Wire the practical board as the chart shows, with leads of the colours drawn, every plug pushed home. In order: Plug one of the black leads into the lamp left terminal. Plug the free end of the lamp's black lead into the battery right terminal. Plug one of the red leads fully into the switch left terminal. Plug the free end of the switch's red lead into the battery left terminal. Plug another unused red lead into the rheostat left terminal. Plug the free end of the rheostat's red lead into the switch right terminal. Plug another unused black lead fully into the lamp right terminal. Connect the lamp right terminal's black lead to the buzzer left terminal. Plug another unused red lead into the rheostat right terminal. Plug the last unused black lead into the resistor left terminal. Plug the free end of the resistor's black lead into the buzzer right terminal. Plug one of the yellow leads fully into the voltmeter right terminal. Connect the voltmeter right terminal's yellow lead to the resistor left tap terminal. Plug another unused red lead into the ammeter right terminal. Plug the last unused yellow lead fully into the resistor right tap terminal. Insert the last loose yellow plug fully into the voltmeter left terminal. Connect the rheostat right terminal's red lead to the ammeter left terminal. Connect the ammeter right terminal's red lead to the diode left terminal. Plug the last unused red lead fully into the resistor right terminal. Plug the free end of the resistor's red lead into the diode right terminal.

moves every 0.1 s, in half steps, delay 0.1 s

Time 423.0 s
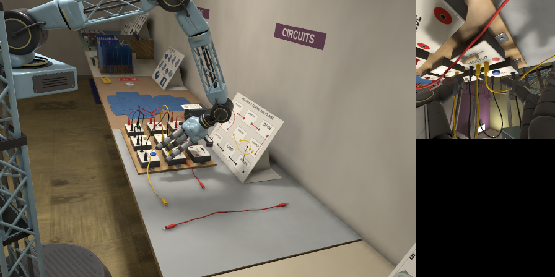C523 R475642585432570523468500405078t500445674i530625657m500546677r470624657e467493556

R559460453494504482500
R551466438490508471500
R537470427488510461500
R518478422487510453500
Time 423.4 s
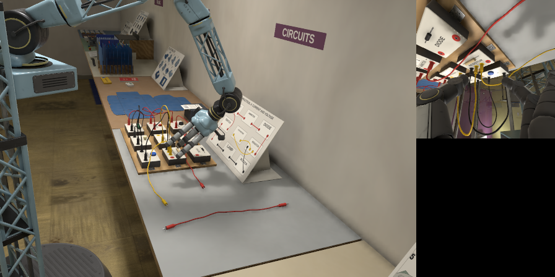C523 R487635573445581522463501407072t500451675i530625657m500546677r470624657e462479552

R505482421488510449500
R494484425488510449500
R491486426488512449500
R489488429487512450500
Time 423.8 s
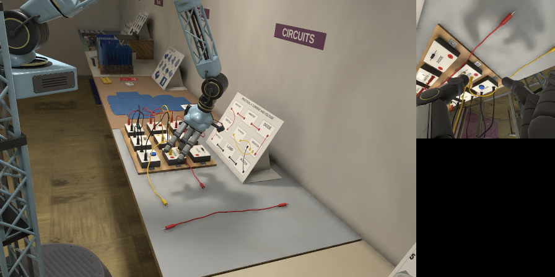C523 R488631557479596518458508410071t500452675i530625657m500546677r470624657e451460545

R486492432487510456500
R487498437486510460500
R486502439487510463500
R478510430480512465500
